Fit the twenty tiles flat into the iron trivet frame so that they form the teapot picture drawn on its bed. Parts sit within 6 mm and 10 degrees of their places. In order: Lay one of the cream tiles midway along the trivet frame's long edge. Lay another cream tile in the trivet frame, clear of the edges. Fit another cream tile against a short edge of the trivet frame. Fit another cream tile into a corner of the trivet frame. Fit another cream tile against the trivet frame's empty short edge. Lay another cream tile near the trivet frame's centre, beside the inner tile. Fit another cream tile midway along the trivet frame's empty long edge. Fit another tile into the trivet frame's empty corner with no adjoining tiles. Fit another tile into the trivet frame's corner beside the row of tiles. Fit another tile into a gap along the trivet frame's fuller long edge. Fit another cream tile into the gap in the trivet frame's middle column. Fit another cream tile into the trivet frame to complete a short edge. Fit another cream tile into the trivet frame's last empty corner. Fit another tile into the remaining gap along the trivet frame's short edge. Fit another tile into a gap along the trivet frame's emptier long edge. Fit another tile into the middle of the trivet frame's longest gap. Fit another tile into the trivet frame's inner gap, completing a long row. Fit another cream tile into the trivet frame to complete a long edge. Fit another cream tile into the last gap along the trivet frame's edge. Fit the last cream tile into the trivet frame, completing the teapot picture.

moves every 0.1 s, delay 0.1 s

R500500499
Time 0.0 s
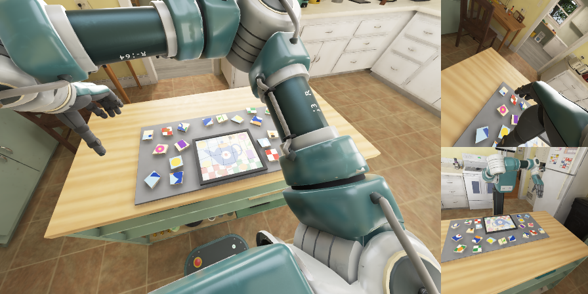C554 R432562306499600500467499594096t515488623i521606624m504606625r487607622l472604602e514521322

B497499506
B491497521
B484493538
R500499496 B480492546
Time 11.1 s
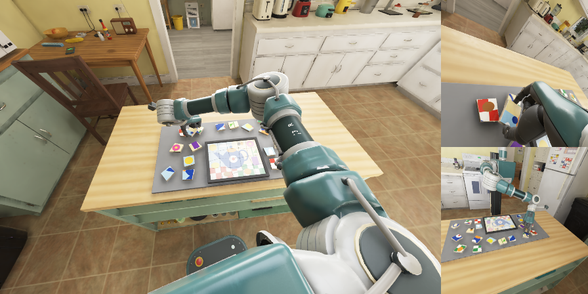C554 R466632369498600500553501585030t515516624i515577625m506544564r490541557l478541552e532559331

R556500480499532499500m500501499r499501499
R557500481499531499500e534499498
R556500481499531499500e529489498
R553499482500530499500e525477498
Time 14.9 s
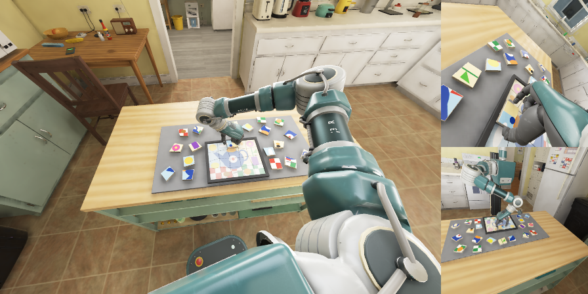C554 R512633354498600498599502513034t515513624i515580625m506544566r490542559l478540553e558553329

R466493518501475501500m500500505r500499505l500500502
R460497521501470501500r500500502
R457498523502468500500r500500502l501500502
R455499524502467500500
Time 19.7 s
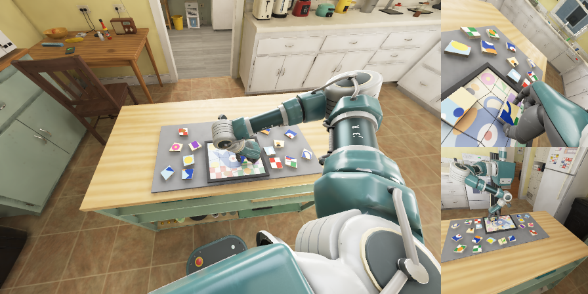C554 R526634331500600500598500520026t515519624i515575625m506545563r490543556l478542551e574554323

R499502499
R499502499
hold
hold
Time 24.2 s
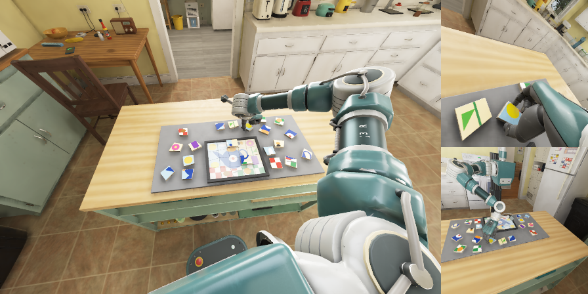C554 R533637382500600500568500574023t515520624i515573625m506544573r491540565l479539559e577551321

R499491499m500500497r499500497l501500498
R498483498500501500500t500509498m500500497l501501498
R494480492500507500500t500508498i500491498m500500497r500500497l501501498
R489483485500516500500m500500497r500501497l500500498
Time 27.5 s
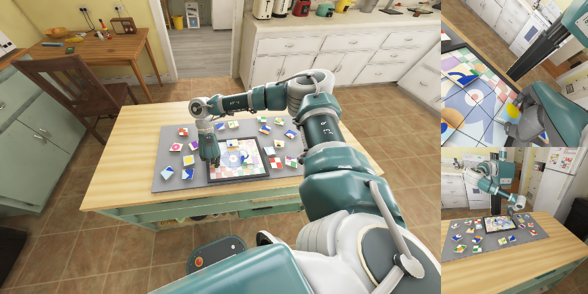C554 R493632328500600500525500403021t515522624i516572625m506545562r490543556l478542551e554556329

R500504500
R500504499499500500500
R499504499
R499504499
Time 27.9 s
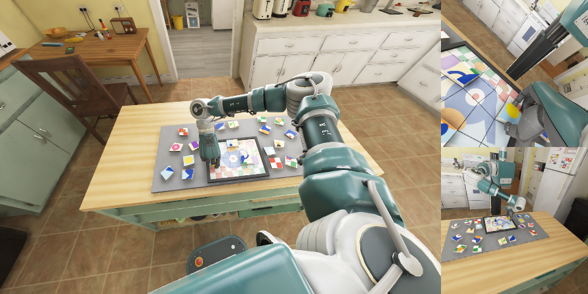C554 R493634328500600498523498403021t515522624i516572625m506545562r490543556l478542551e554558329

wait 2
R500500499
hold
Rt501506499i500494499
Rt500502500i500498500
Rt500499500i500501500
Rt500499500i500501500
Rt500498500i500502500
hold
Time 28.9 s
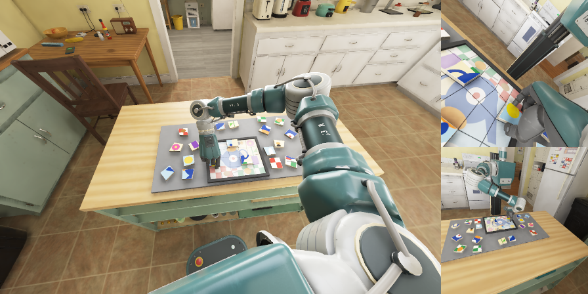C554 R493635328500600498523498403023t515521624i515573625m506545562r490543556l478542551e554558330

hold
R499493499m500499503r500499502l500499502
R498487499t500498500i500502500m500499506r500499503
R489484500t500493500i500507500r500498507l501498506
R478487501m500500506r500499506l501499503
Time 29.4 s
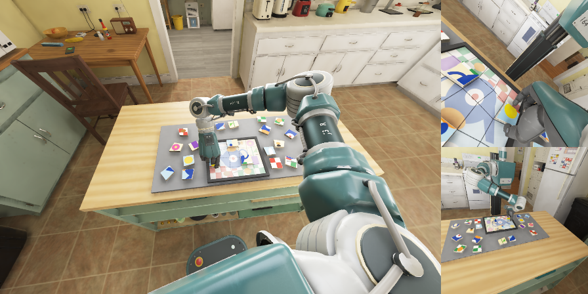C554 R492632328500600498523498403026t515519624i515575625m506544567r490541558l478541553e554557329

R464492503501499500500m500500506l501498504
R456496504501498500500r500500502l501499503
R453500504501497500500m500500503r500500502
R456503504501498500500r500500502l500500502
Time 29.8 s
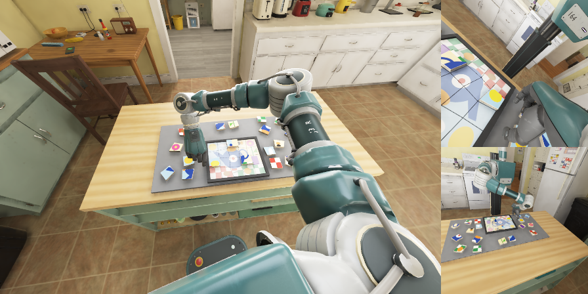C554 R478629330500600499525499403034t514513624i515581625m506544573r490540564l479539558e543557331

R465507503501499500500r500500502
R475508502501499500500
R487505500
hold
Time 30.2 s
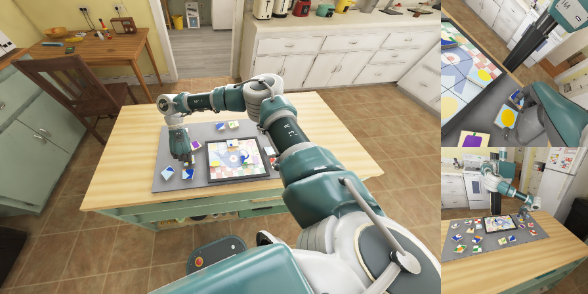C554 R465632332500600499527499404035t514512624i515581625m506544574r490540566l479539559e527560330

hold
R500500499
R499501499
R499505499501500500500
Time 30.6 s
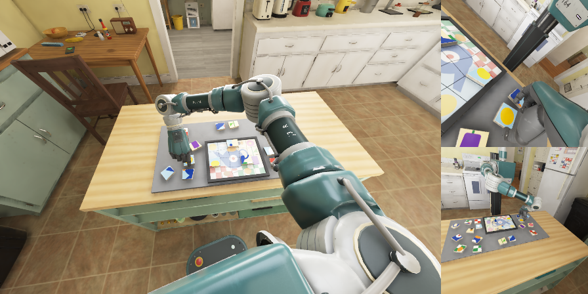C554 R464632332500600500527500404035t514512624i515581625m506544574r490540566l479539559e526560330

R500510499
R500512499
R500511499
R500507499
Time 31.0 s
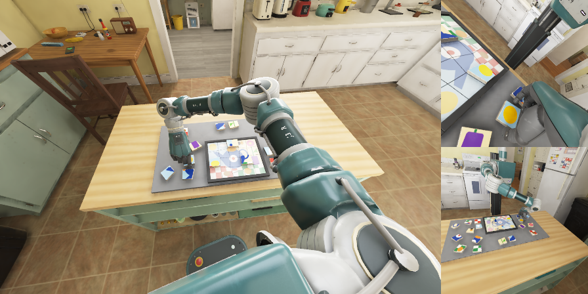C554 R464636332500600500527500404035t514512624i515581625m506544574r490540566l479539559e525562330

hold
hold
Rt501503500i500497500
Rt501509500i500492500
Rt501502500i500498500
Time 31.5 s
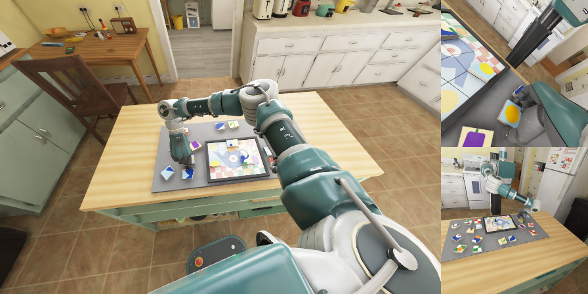C554 R464637332500600500527500404033t515514624i515580626m506544574r490540566l479539559e525563330

Rt500507499i500494499m500500498r500500498l500500499
R499498499t500508499i501492499m500500497r500500497l501500497
R499491499m500500497
R501483500t501508499i501491499m500500497r500500497l501501497
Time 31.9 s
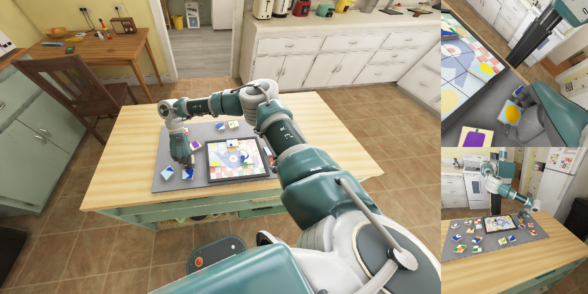C554 R464637332500600500527500404027t515518624i515576625m506544572r490540564l479539558e525563330

R509481505501501501500t501509499m500500497r500500497l501501497
R519484512502503501500m500500497
R531490520503504501500m500500497r500500497l500500498
R539495525503505500500e533491501
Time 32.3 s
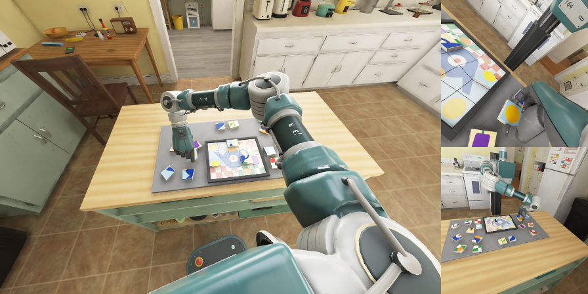C554 R470630335499600502525502403026t515518624i515576625m506544568r490540561l479540554e530559331

R541499527503505500500m500500497r500501497l500500498e531492500
R539502525503505500500
R531505520503504500500m500500497l500501498
R522506514503503500500m500501498r500501498
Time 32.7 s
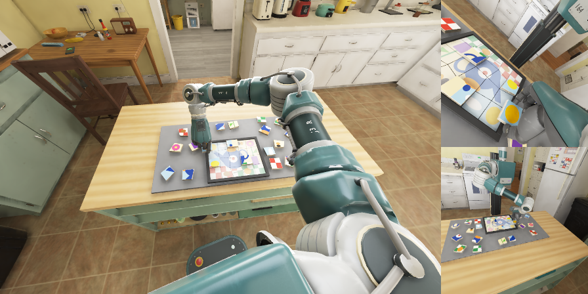C554 R486631346498600506518506402027t515518624i515576625m506544565r490541558l479540552e543556331

R511504506
R504501501
Rr499502499l500501500
hold
hold
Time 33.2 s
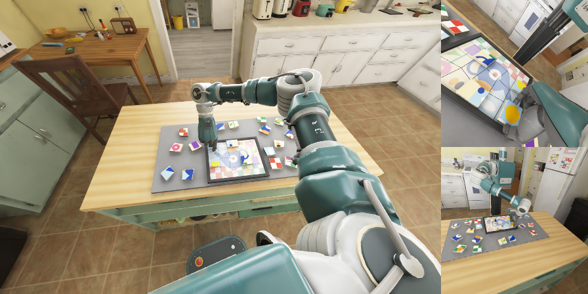C554 R490632349498600508516508402027t515518624i515576625m506545563r490543556l478542551e548557330

R499501499
R499503499501500500500
R500505499
R500505499
R500504499
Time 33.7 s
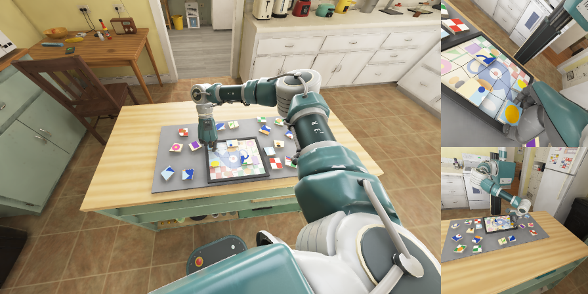C554 R490633349498600509516509402027t515518624i515576625m506545563r490543556l478542551e548557330

R499504498
hold
hold
hold
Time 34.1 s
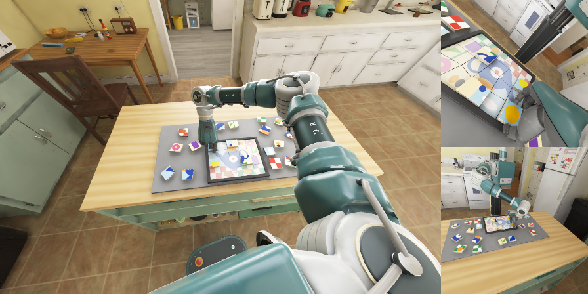C554 R490635349499600509516509402027t515518624i515576625m506545563r490543556l478542551e547558330

Rt500504500i500496500
Rt500499500i500499500
Ri500501500
Rt500499500i500502500
Rt500499500i500503500
Ri500502500
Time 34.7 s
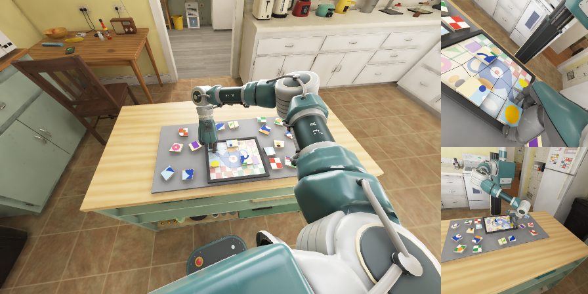C554 R490635349498600509516509402030t515516624i515577625m506545563r490543556l478542551e547558330

Rt500499500
hold
R500496499
R500490499
R493485500500496500500t500498500i500502500m500499504r500499502l500499501
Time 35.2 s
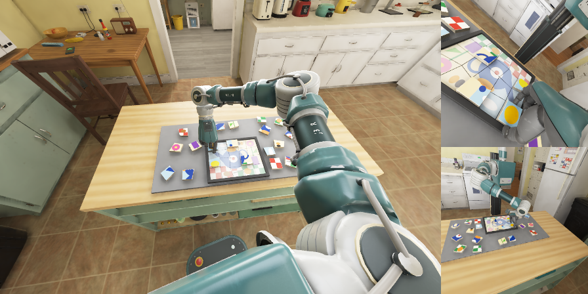C554 R490634349498600509516509402031t515515624i515579625m506545563r490543556l478542551e547558330

R481485501498490499500m500499507r500498506l500499503
R467490502497482498500t500498500m500499507r500498504
R456495504495476498500m500500506r500497504l501498506
R456500503495476498500m500500504r500498504l501499503
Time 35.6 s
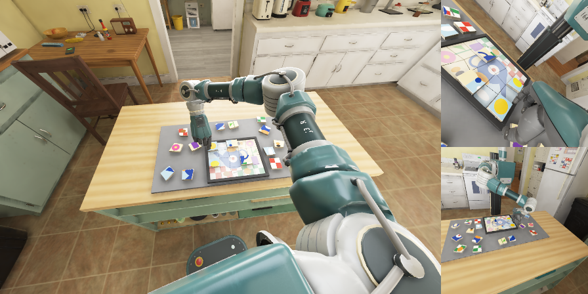C554 R481629351499600506533506406033t515513624i515581625m506543570r490541560l478541554e538556331

R464502502496481499500m500500503l500500503
R479503501499488499500l500500502
R492501500500494500500r500500502
hold
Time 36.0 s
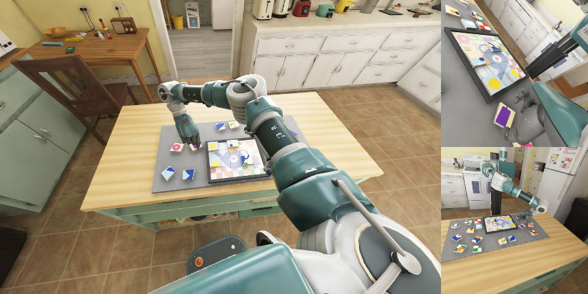C554 R469630352500600500554501416034t515513624i515581625m506543574r490539564l478540558e517560329

Rr500501501l501500501
Rr500501501
R499504498
R499511499
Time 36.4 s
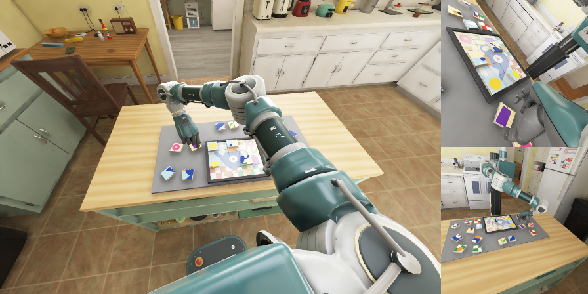C554 R469630352499600500555501417034t515513624i515581625m506543574r490540566l479539559e516560328

R500517499
R500517499
R500513498t500506500i500494500
Rt500511500i500489500
